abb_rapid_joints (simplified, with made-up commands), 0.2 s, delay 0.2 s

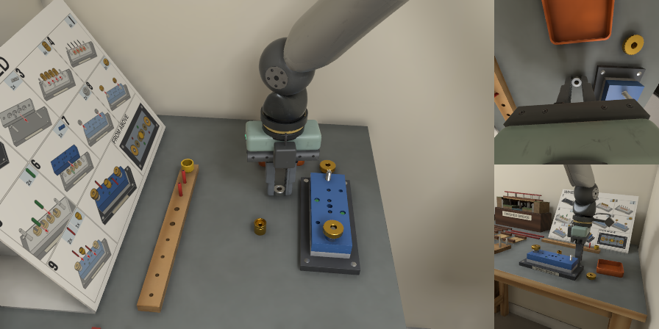R joints 28 46 4 95 -5 39 61, 543 -236 17, 0 0 -100, -99 -13 0, 19. Torso joints 556. Base. Camera 546 321 532, 7 -76 -64, -100 -9 0
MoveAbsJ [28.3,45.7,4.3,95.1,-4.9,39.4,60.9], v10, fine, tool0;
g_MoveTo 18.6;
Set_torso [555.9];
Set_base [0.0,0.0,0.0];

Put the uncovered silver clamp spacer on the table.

MoveAbsJ [28.2,46.1,4.2,95.1,-4.8,39.0,61.3], v10, fine, tool0;
g_MoveTo 0.0;
Set_base [0.0,-0.1,0.0];
